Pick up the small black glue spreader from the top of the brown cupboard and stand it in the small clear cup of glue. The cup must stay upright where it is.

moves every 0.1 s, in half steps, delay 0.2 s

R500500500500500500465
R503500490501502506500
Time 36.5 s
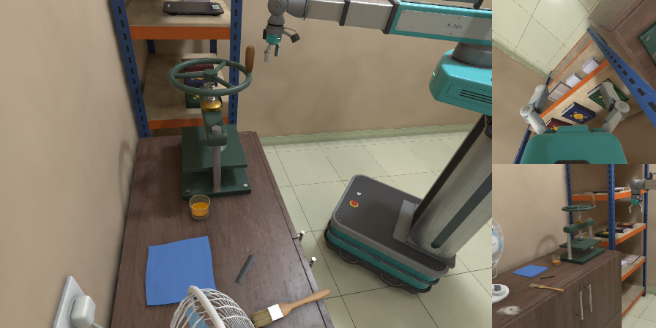C540 R533600533500600500445500417070e557551527

R504498473501506513500
R507496446501512523500
R509492418500518534500
R513486399495522541500
R514480387490522545500
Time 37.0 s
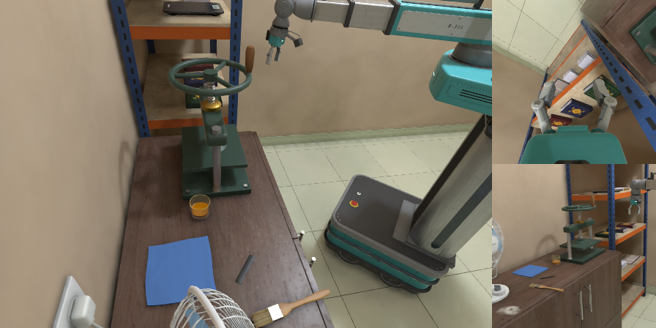C540 R533599524487599501440493421048e562551522

R509476384484522543500
R508472383479522539500
R506470384473520535500
R505468383468518531500
R502468381464518526500
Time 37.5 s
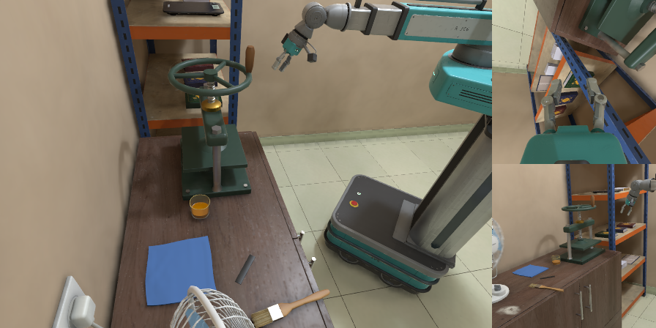C540 R536593493451587496433460438035e583551497

R499468381462516522500
R498470383460514515500
R496474382459512510500
R493476379458510504500
R491480378458510500500
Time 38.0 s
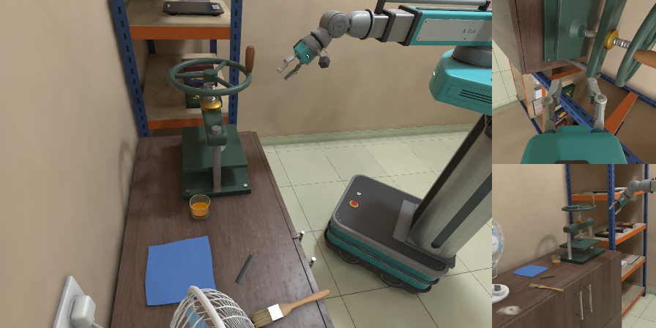C540 R536585461433571478436430468035e593551478

R490484380459508495500
R488488379459508488500
R486492379460508484500
R481496378463508479500
R480498380466506476500
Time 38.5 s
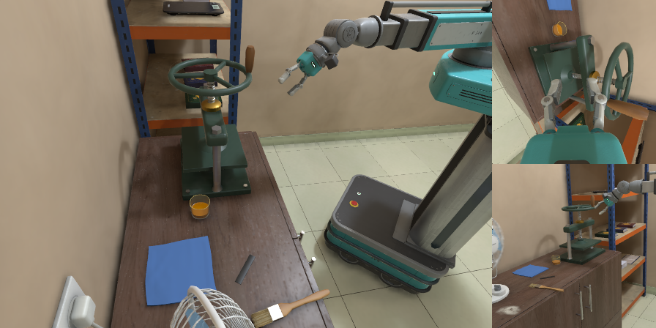C540 R534581428433563460431428502035e591551458

R478498379467506474500
R477498380470506473500
R474500381471506472500
R473500383470508469500
R472498381473508469500
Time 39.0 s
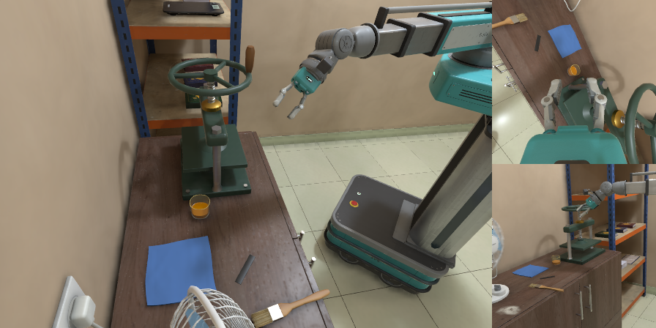C540 R528581395444562445418449526035e579551435

R470500383474506467500
R468500384476506468500
R468500396479506470500
R474498413484506474500
R481498437488504479500
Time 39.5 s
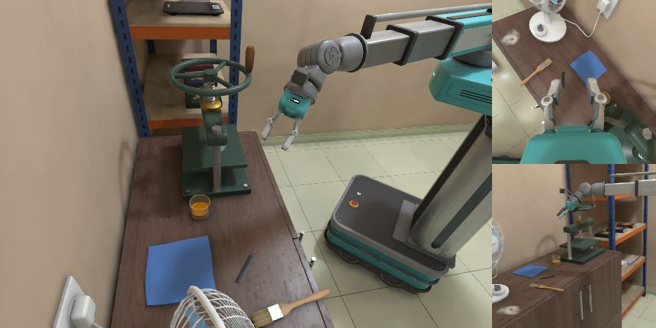C540 R520581363458562434410484541035e564551411

R487498459492502487500
R493498478496500492500
hold
R498498499
hold
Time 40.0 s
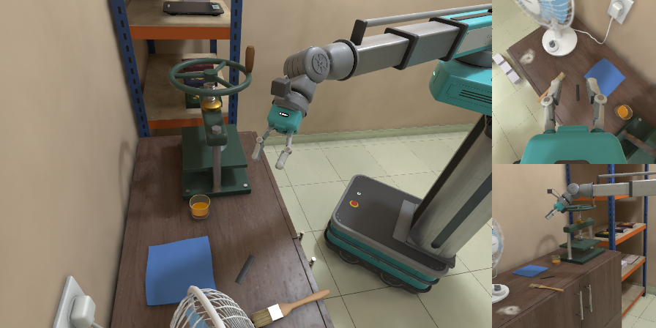C540 R516581350466562429410500544035e554551398

hold
R500502500
R500508500e503508500
R500516500e502516501
R500524500e502524501
R500530500e502532501
R500538500e502538501
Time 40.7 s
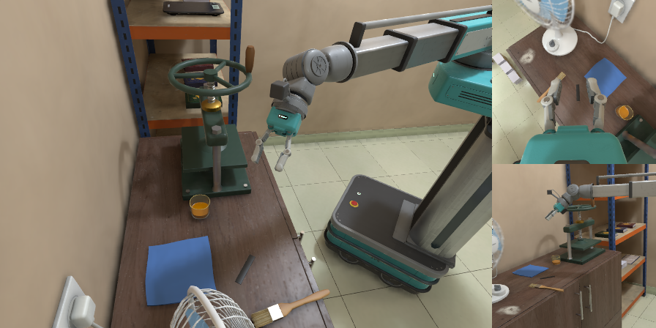C540 R516583350466562430410500544035e554552398

R500546500e501542498
R500552500e500544497
R500554500e500544497
R500552500e501544498
R500552503e501544498
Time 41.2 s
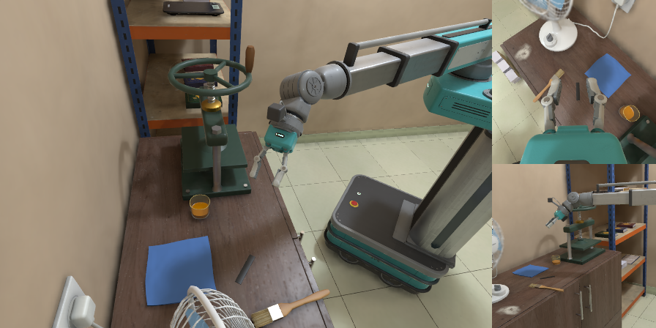C540 R516594350466563430410500544035e554563397

R500552503e501544498
R500550500e501544498
R500550500e501544498
R500550500e501544498
R500550500e501544498
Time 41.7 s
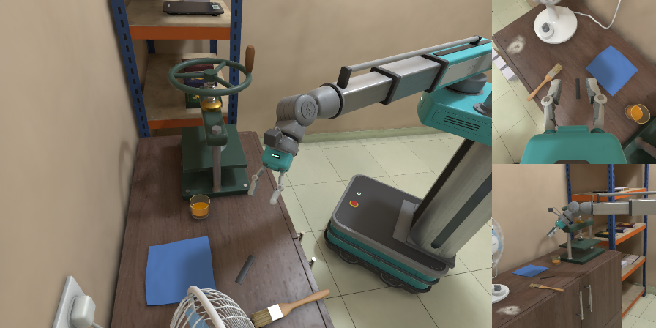C540 R516607351466564431410500544035e554576397

R500550500e501544498
R500550500e501544498
R500550500e501544498
R500550500e501544498
R500550500e501544498
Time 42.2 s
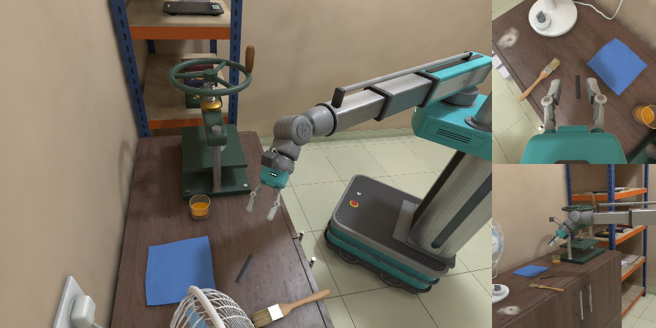C540 R516619350466563431410500544035e554588397

R500550500e501544498
R500550500e500544500
R500550500e500544500
R500552500e501544498
R499550502e502544501
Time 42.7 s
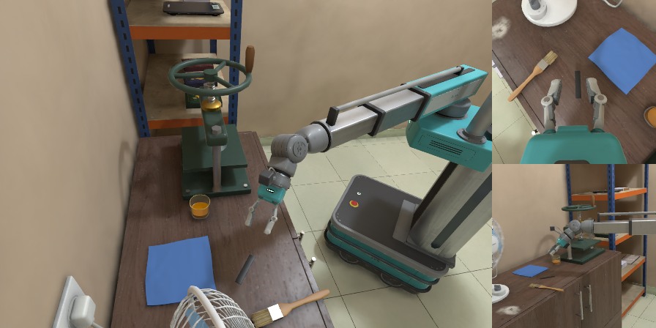C540 R516632350466563430410500544035e554601397

R500548500e502544501
R500550500e501544498
R502550501e503544500
R500550500e501544498
R500550500e501544498
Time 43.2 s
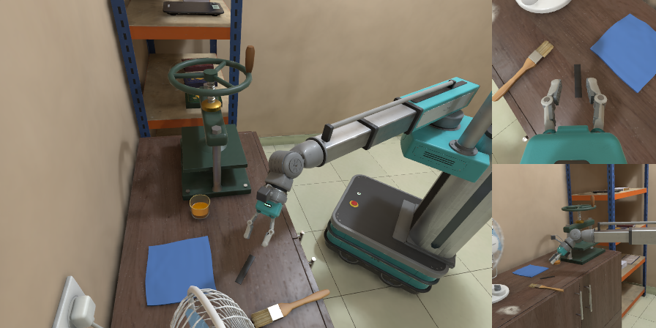C540 R516644350466563430410500544035e554613397

R500550500e501544498
R500544500e502544501
R500536500e504542505
R500528500e503532502
R500516500e502518501
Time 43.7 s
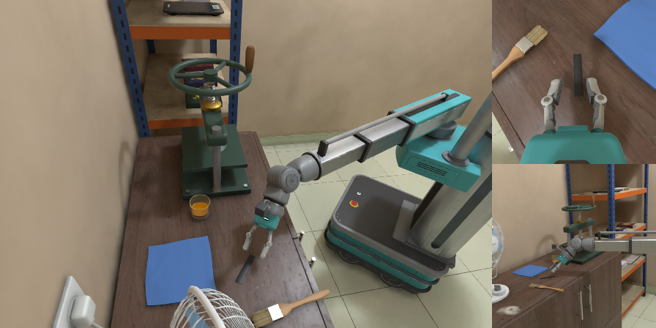C540 R516656350466563430410500544035e554626397

R500508500e502508501
hold
hold
hold
R499502502
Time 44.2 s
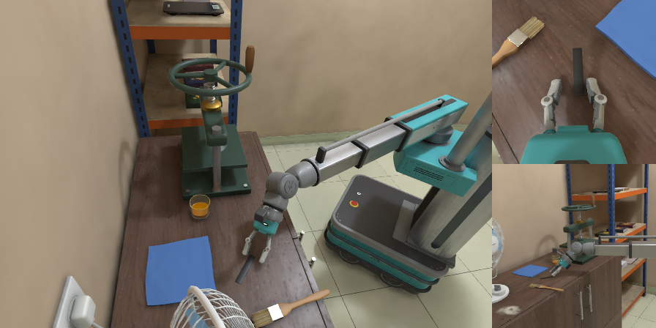C540 R516661350466562429410500544035e554630398

R496506502504502498500
R496508502507502497500
R496508502510500497500
R496510502508500496500
R497512500508500496500
R497512500510500497500
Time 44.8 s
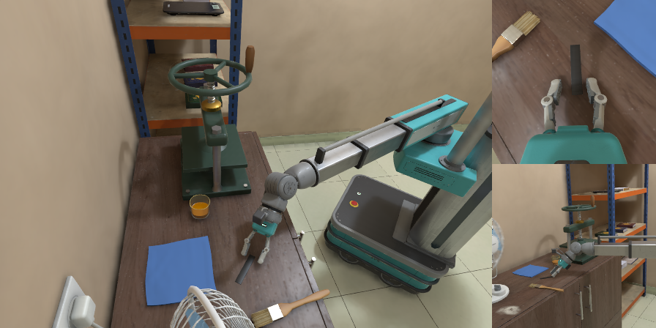C540 R515662351466566432410500544035e553630397

R498510499508500496500
R500500500499500502500
hold
hold
hold
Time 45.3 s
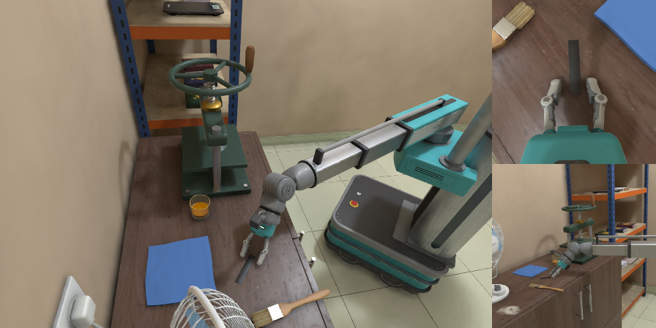C540 R515664351468569435411500545035e552630395

hold
hold
R500500500500500500465
hold
hold
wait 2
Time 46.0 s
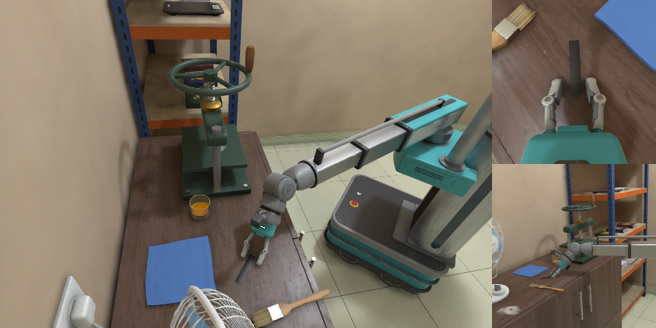C540 R515664351467569435411500545030e552630396

hold
hold
hold
hold
hold
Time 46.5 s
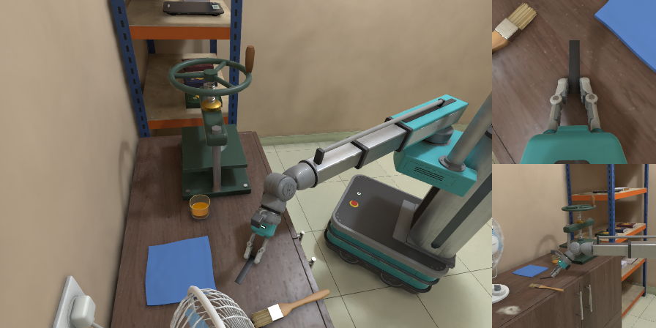C540 R515664351467568435410500545016e552630396

hold
R498492499e498490499
R498476499e498474499
R500458500e499462502
R500446500e500456503
R500442500e501456506
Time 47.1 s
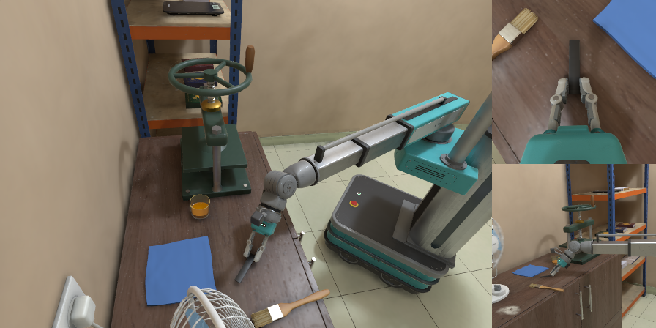C540 R515660351467569435411500545016e552628396

R500444500e500456503
R500448500e499456502
R500450500e499456502
R500452500e498456499
R500460500e497456498
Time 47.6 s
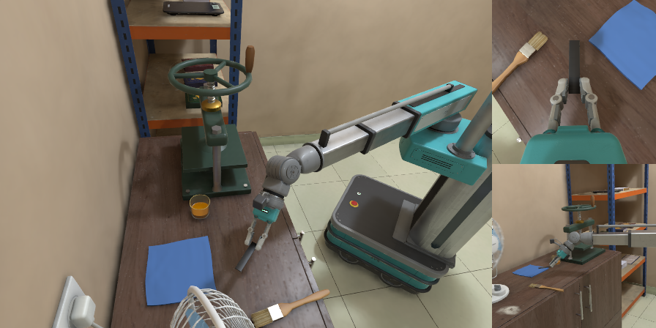C540 R515647351467567434411500545016e552615396

R500476500e497472498
R500494500
hold
hold
hold
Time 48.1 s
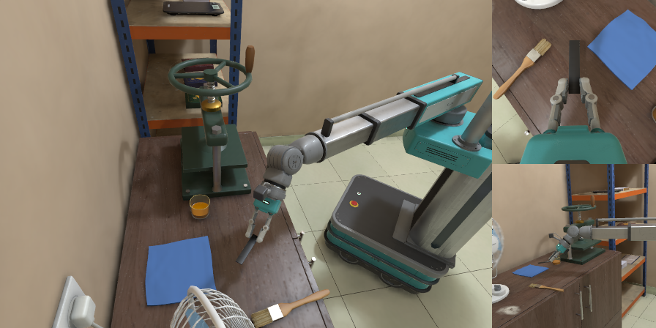C540 R515640351467569435411500545016e552607396

R497500508503496507500
R492498514507494515500
R485498524513490527500
R481496533519486536500
R478494538524484542500
R477494540527484544500
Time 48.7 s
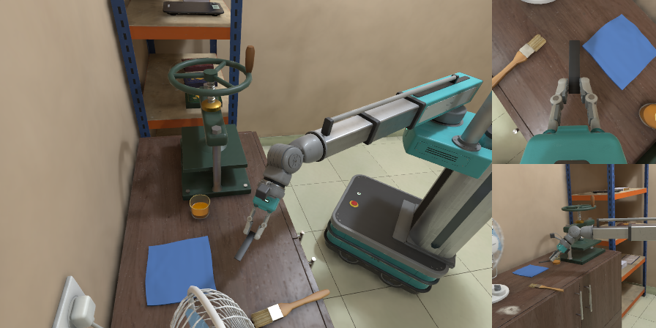C540 R513640354463568437409487540016e553607397

R477494540532484545500
R477494540534484542500
R477494535537484538500
R477494535539484538500
R478494534542484535500
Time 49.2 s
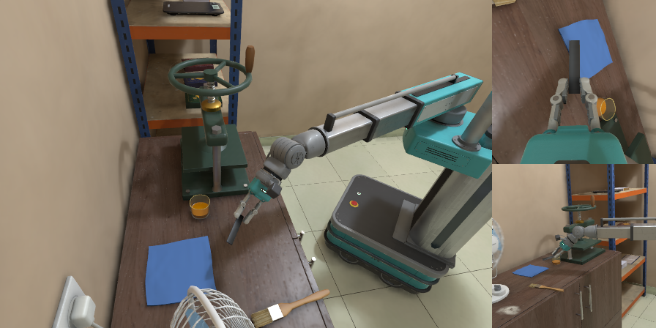C540 R507639365445565448419444516016e555607403

R480494532543486533500
R482494529544486531500
R483494527546488528500
R483494524549488525500
R482494522550488523500
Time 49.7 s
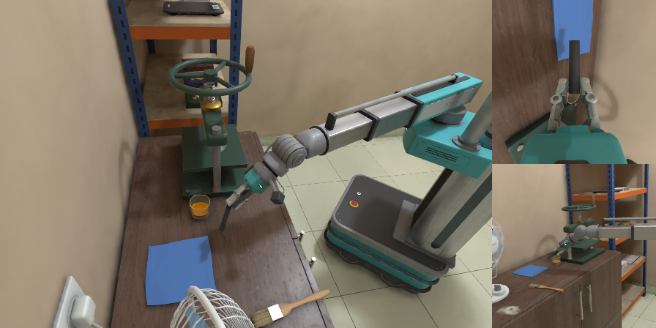C540 R501637374431562464442422477016e556607404

R483494520550488519500
R483494517552488517500
R482494514553488516500
R482494514553490511500
R482496512553490508500
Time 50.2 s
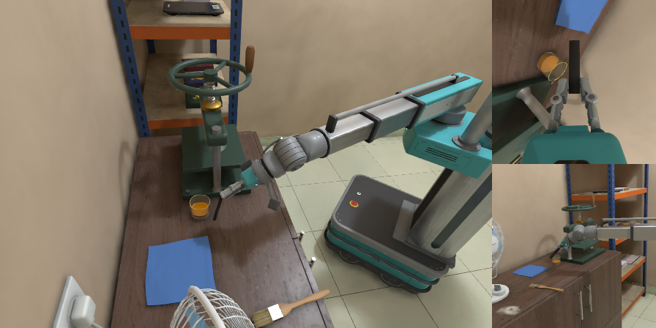C540 R496636380421559484463433436016e556607400

R480494510555490505500
R480494510555492502500
R480494508553492501500
R481494506548492498500
R485496504540494496500
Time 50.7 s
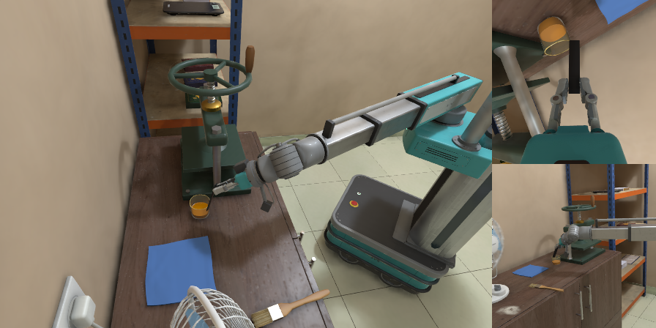C540 R491635383418556506474473407016e552607393

R489496502527496497500
R492498501516498499500
hold
R500500500503500500500
hold
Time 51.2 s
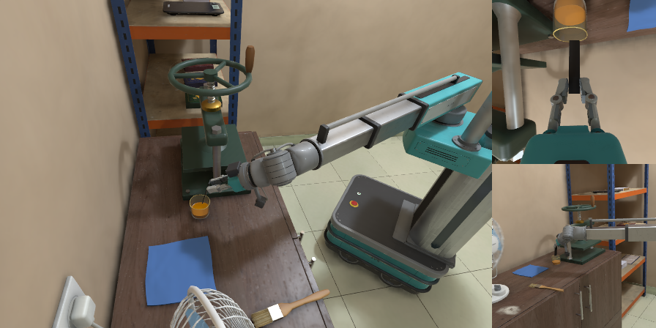C540 R487633384418554520479504402016e548607388

R500500500
hold
R496504502498500499500
R493508503496500495500
R488514503497500490500
R484518506498500486500
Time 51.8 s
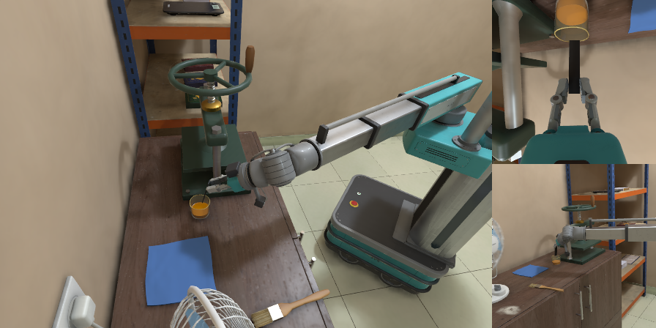C540 R487634385419555520479506402016e547607388

R480522508496500485500
R481522509496500485500
R483520507496500485500
R481520506496500485500
R480520508496500485500
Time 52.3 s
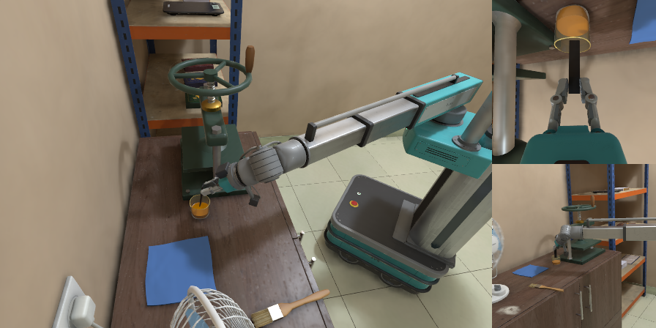C540 R482639386426565518480505402016e540607390

R480520508496500485500
R483518507496500485500
R484516506496500485500
R485512504497500488500
R487510505497500490500
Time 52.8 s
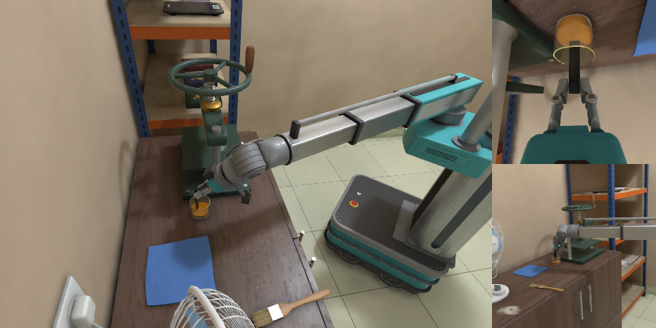C540 R477644388436575516480504402016e530607392

R492508504497502493500
R495504504
R497502500501500498500
hold
hold
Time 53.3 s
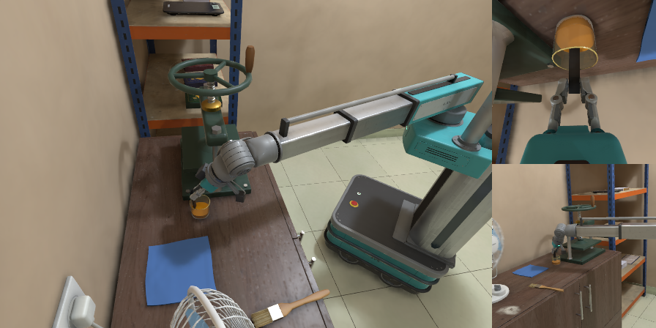C540 R474646389443581514480503402016e524607394

hold
R500500500500500500524
hold
hold
hold
hold
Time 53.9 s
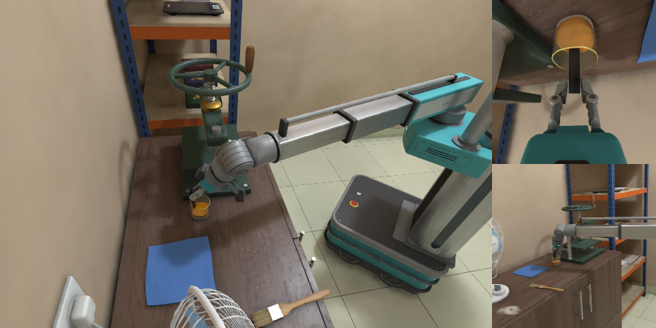C540 R474647389443581514480504402020e524607393

hold
R506498499499500502500
R517496497499500504500
R532492493503500507500
R545490488503500510500
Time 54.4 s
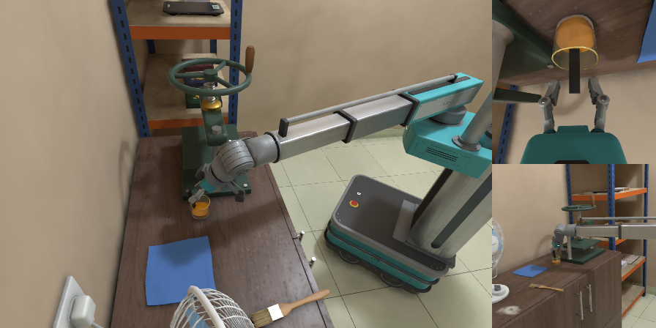C540 R474646389443581514480503402040e524607393

R560486484503500512500
R573482481504500515500
R577480481504500515500
R574482482504500515500
R562484485503500512500
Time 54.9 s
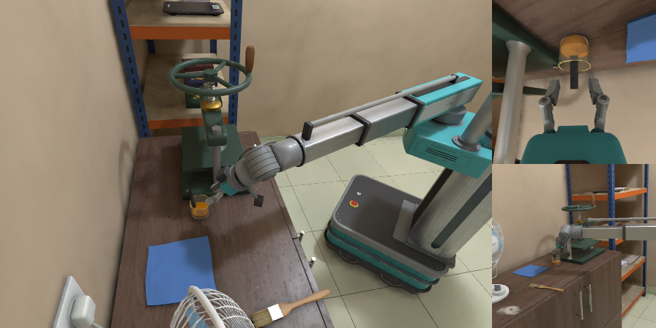C540 R488643386435574516480504402040e541607390

R543488489501500508500
R523494495501500506500
hold
hold
hold
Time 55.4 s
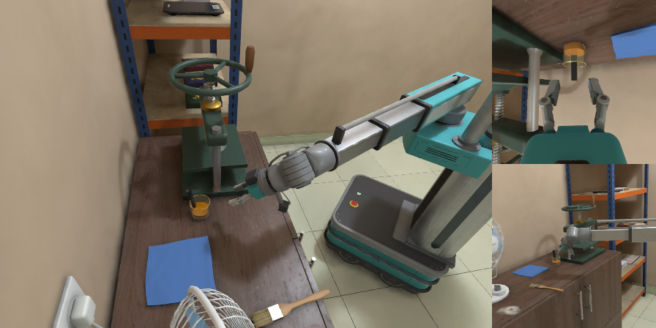C540 R503640382428567518480504402040e558607387

R500500500
hold
hold
hold
hold
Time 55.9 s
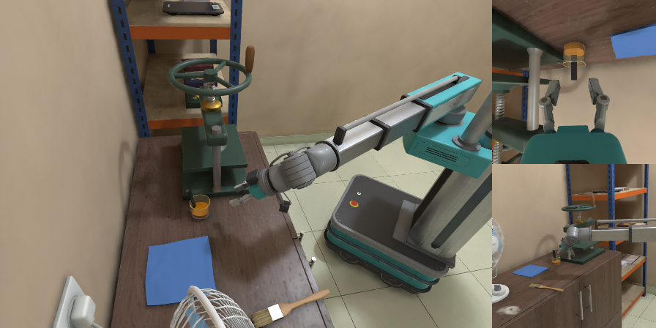C540 R503640382428567518480504402040e558607387

hold
hold
hold
hold
hold
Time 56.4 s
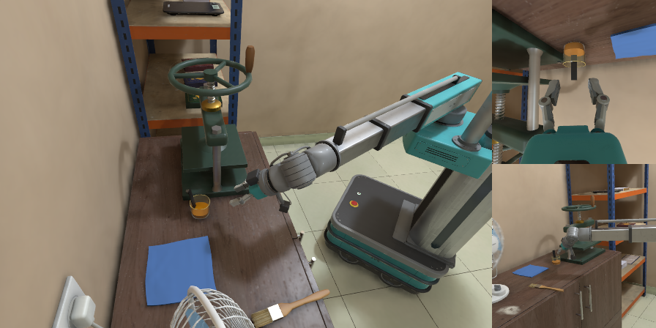C540 R503640382428567518480504402040e558607387

done
